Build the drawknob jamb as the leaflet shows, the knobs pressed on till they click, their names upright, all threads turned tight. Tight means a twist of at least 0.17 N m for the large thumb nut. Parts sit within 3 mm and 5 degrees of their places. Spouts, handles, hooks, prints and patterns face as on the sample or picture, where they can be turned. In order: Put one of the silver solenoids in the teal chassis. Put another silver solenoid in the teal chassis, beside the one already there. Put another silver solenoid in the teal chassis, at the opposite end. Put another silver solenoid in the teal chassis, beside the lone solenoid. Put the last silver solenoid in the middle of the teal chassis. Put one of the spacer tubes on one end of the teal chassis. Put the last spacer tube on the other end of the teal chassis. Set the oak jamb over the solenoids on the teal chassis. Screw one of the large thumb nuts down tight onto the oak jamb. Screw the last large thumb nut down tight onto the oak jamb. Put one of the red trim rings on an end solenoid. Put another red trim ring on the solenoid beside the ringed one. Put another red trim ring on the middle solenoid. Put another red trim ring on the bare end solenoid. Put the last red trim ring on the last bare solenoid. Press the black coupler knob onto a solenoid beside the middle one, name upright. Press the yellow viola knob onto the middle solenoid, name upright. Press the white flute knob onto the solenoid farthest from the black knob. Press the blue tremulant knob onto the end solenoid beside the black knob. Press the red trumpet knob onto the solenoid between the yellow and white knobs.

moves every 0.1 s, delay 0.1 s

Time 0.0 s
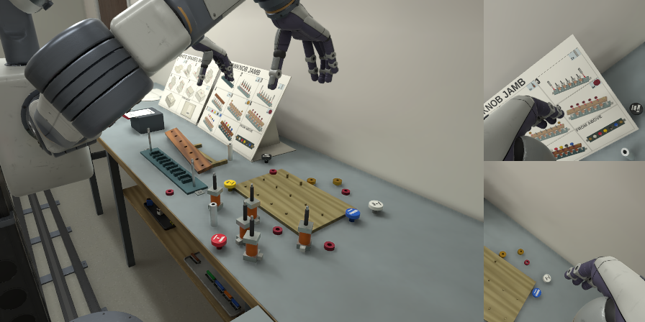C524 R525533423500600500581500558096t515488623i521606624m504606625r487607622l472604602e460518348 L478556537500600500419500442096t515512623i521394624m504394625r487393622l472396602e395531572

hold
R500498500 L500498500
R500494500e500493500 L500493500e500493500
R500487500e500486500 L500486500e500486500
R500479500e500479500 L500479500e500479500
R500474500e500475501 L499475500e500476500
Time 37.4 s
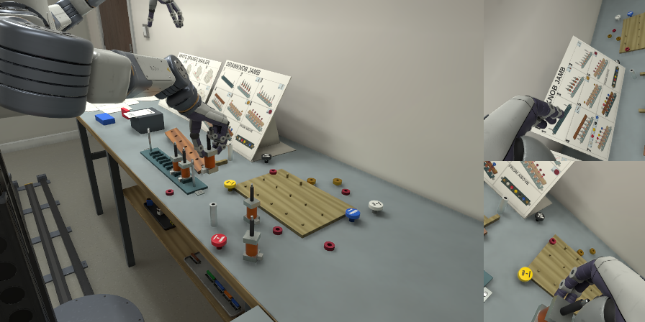C524 R475581458500600500577500564025t515527624i524567625m507567624r490542557l478541551e446516361 L425518611500600500403500524096t515512623i521394624m504394625r487393622l472396602e332510612

R468492549500501500500
R467492549
R467492549501502500500
R466491549e540502570
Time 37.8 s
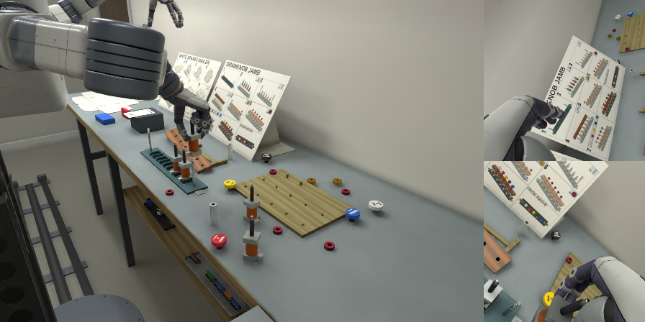C524 R465579475500600500577500563025t515527624i524567625m507567624r490542557l478541551e460516375 L425518611500600500403500524096t515512623i521394624m504394625r487393622l472396602e332510612

R467491550e535501575
R467491550500501500500e528501581
R467492550e520501583
R466491549e512499582
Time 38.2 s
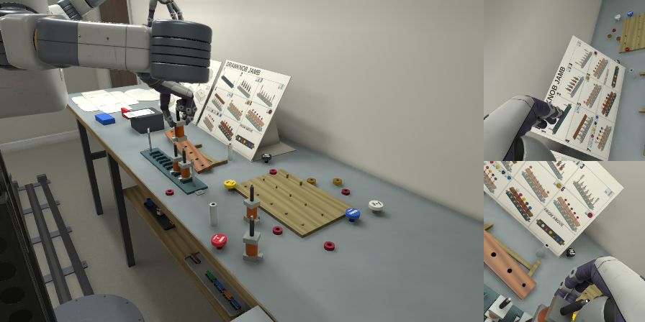C524 R452576494500600500579500561025t515527624i524567625m507567624r490542557l478541551e474518403 L425518611500600500403500524096t515512623i521394624m504394625r487393622l472396602e332510612

R466491550500501500500
R466492549
R467493549500501500500
R467497549500501500500e486503569
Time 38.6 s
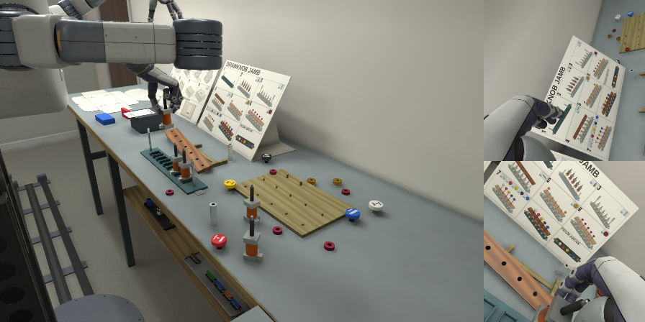C524 R440573513500600500580500560025t515527624i524567625m507567624r490542557l478541551e478518434 L425518611500600500403500524096t515512623i521394624m504394625r487393622l472396602e332510612

R466501549e481504566
R468511547501501500500e478507559
R470523543
R478536533501501500500
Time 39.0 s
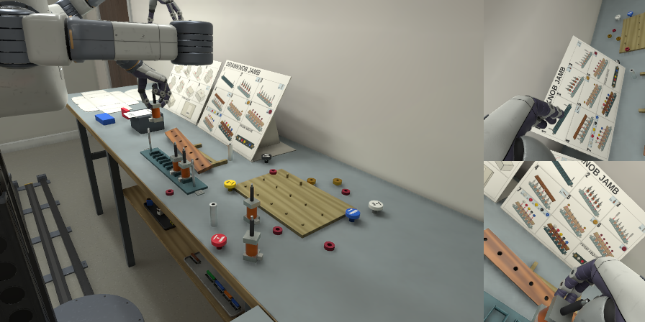C524 R427575532500600500581500559025t515527624i524567625m507567624r490542557l478541551e471520460 L425518611500600500403500524096t515512623i521394624m504394625r487393622l472396602e332509612

R487547519
R495554507e490528508
R500552500e493526501
R501542499500500500500e495521499
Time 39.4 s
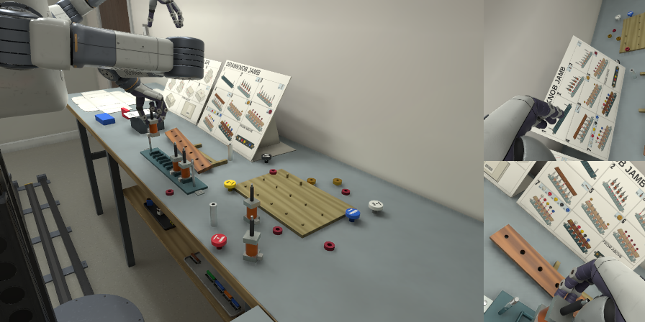C524 R422593539500600500581500559025t515527624i524567625m507567624r490542557l478541551e464530470 L425518611500600500403500524096t515512623i521394624m504394625r487393622l472396602e332510612

R500532499e495518499
R500520500e497510500
hold
R500502500
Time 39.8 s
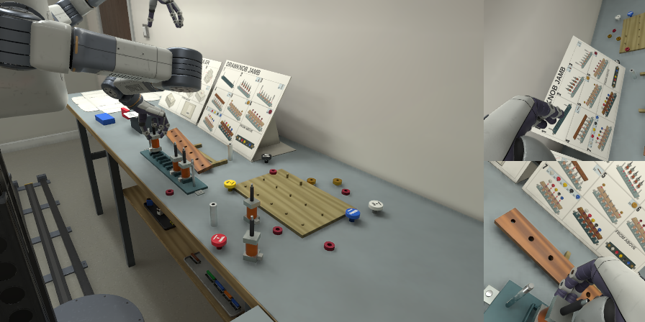C524 R423604539500600500581500559025t515527624i524567625m507567624r490542557l478541551e463537470 L425518611500600500403500524096t515512623i521394624m504394625r487393622l472396602e332510612

hold
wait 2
R499501500501501501500
R499503500
R499504500501501501500
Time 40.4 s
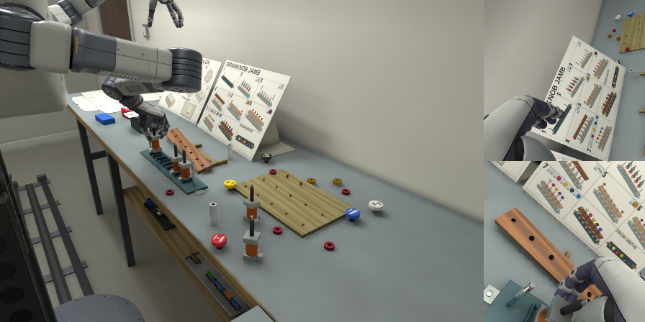C524 R423605539500600501581500558025t515527624i524567625m507567624r490542557l478541551e463537470 L425518611500600500403500524096t515512623i521394624m504394625r487393622l472396602e332510612

R500505500
R500505500
R500505500
R500504500
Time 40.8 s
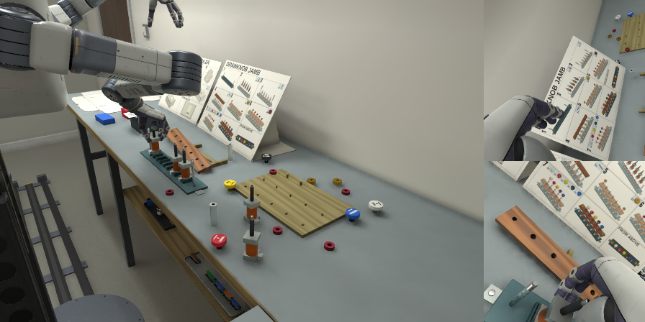C524 R422607539499600501582500558025t515527624i524567625m507567624r490542557l478541551e462539469 L425518611500600500403500524096t515512623i521394624m504394625r487393622l472396602e332510612

R500505500e498509497
R500505500e498512495
R500505500t502514497m499494499r500501499l500501500e497515494
hold
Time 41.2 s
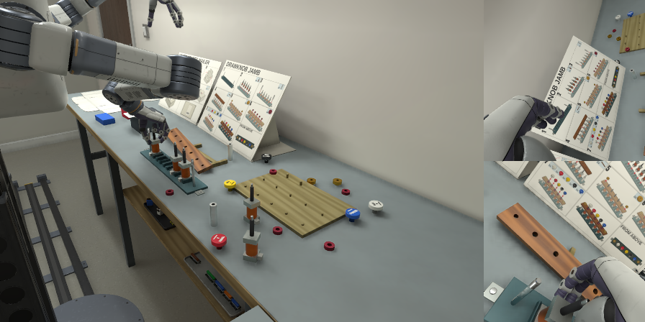C524 R422609539499600501582500558025t515527624i524567625m507567624r490542557l478541551e462542468 L425518611500600500403500524096t515512623i521394624m504394625r487393622l472396602e332510612

hold
hold
hold
R500501500t501507498i500496499m500497499
R500501500500499500500t501500500i501500500m500499500
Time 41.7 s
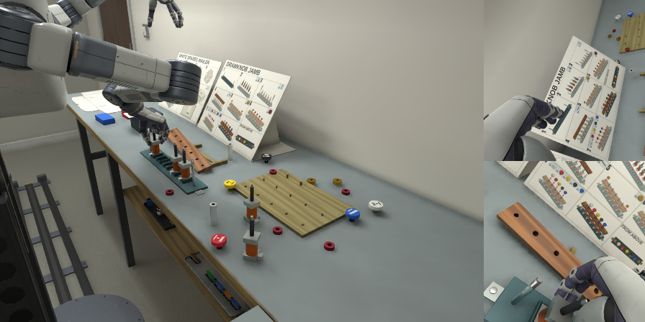C524 R422609539499600501582500558025t515527624i524567625m506567625r490543556l478542551e461544467 L425518611500600500403500524096t515512623i521394624m504394625r487393622l472396602e332509612

Rt500498500i500502500m500502500
Rt500496500i500504500m500505500
Rt500493500i499507500m500507500r500499502l500499501
Rr500497503l501498505
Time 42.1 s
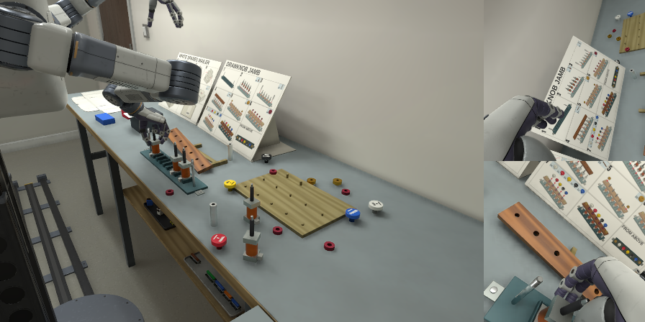C524 R422610539499600501581500558031t516524624i524570625m506571625r490543556l478542551e462544467 L425518611500600500403500524096t515512623i521394624m504394625r487393622l472396602e332509612

Rt500496500i500503500r500499505l500499503
Rr500499503l501499506
R500493499r500500502l500499504
R500483499r499501504
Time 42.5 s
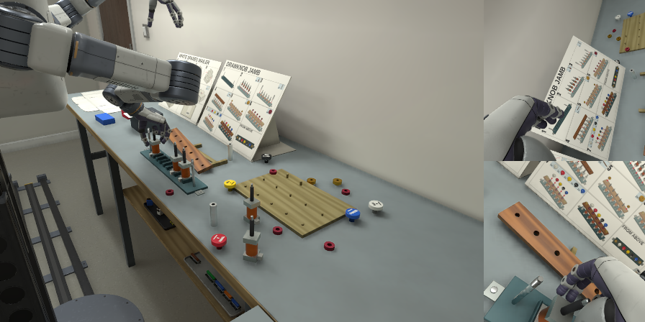C524 R422610539499600501581500558041t516519624i524575625m506575625r490541561l478540556e462544467 L425518611500600500403500524096t515512623i521394624m504394625r487393622l472396602e332509612

R503470497r499500504
R508461492500499500500l501500501e513477492
R516461481500494500500r500500502l501500501e522471477
R525469470500488500500r500499501
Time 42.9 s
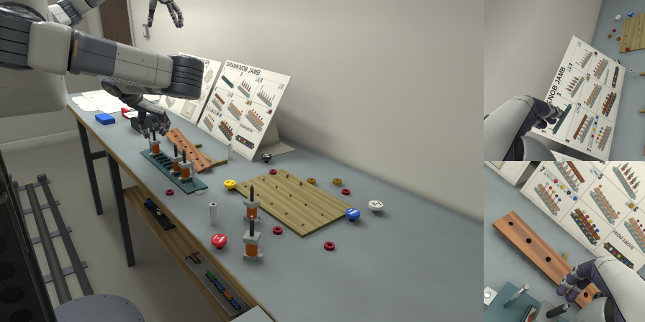C524 R423600538499600502581500559041t515519624i524575625m506575625r490541564l478539559e464539466 L425518611500600500403500524096t515512623i521394624m504394625r487393622l472396602e332509612

R532480462499483500500
R535487461499480500500r500499501
R535493460500479500500e520474426
R534496460500479500500
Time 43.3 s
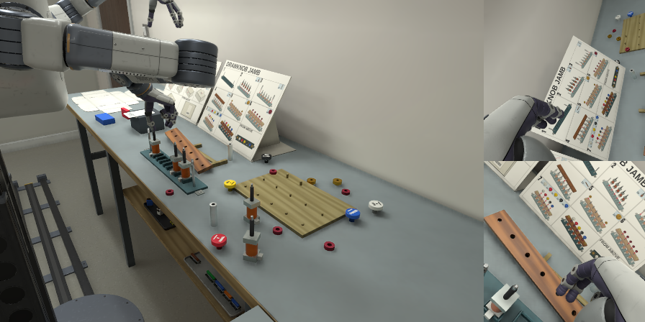C524 R436590523499600501565500576041t515519624i524575625m506575625r490540566l479539559e476526439 L425518611500600500403500524096t515512623i521394624m504394625r487393622l472396602e332510612

R533498460500480500500
R534499460500480500500
R534499460500480500500e492477431
R535499460499479500500e488472438 Le501499500
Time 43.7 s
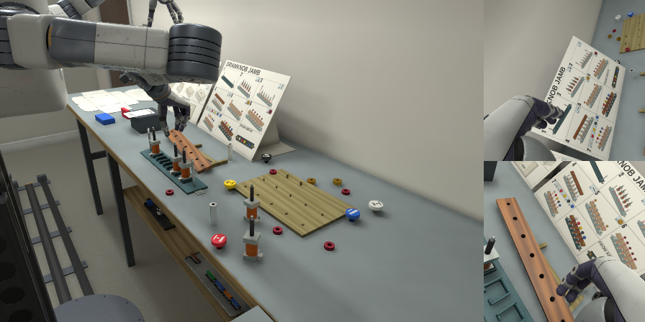C524 R447589509499600501545500589041t515519624i524575625m506575625r490540566l479539559e477520416 L425518611500600500403500524096t515512623i521394624m504394625r487393622l472396602e332509612

R535499460499479500500e485470445 Le501500500
R534499460500479500500e482472453
R532499463500481500500e483472463
R529499467500483500500e486476474 Le499500499
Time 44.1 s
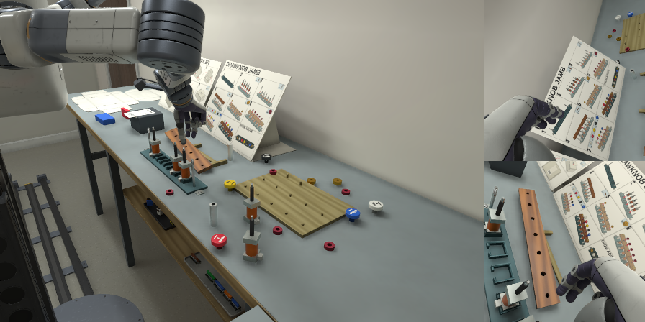C524 R460589493499600500519501598041t515519624i524575625m506575625r490540566l479539559e471509394 L425518611500600500403500524096t515512623i521394624m504394625r487393622l472396602e332510612

R528499469500484500500e487488477
R528499469500483499500e485509470
R528500467500483500500e484522469
R529500465500481500500e485522473
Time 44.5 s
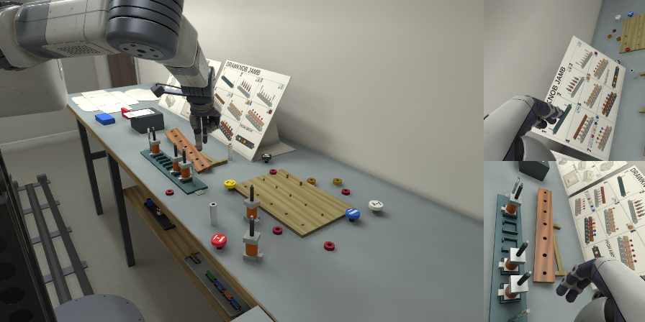C524 R471589481499600500497500600041t515519624i524575625m506575625r490540566l479539559e465505383 L425518611500600500403500524096t515512623i521394624m504394625r487393622l472396602e332509612

R531499463500480500500
R533500461500479500500
R534500461500479500500
R534500461500479500500
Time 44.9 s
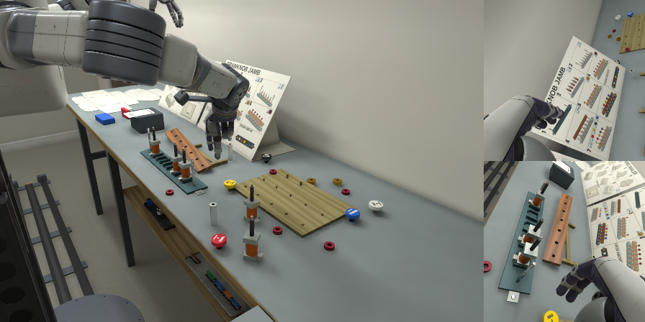C524 R483588466499600500472500596041t515519624i524575625m506575625r490540566l479539559e460512375 L425518611500600500403500524096t515512623i521394624m504394625r487393622l472396602e332509612

R534500460500479499500e503503503
R534502460500480499500e506502507
R533505461500481499500e508502511
R529509467500486500500
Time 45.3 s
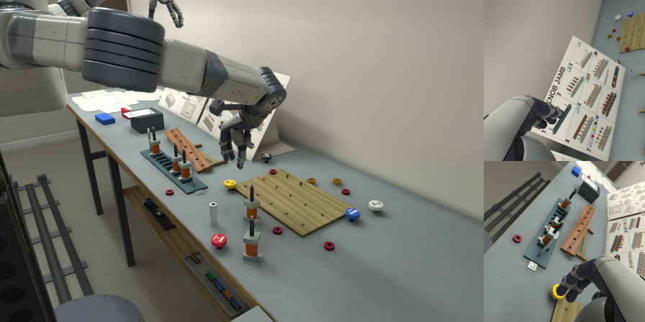C524 R496588451500600500448500585041t515519624i524575625m506575625r490540566l479539559e460514375 L425518611500600500403500524096t515512623i521394624m504394625r487393622l472396602e332509612

R521514476499492500500
R512514486499497500500
hold
hold
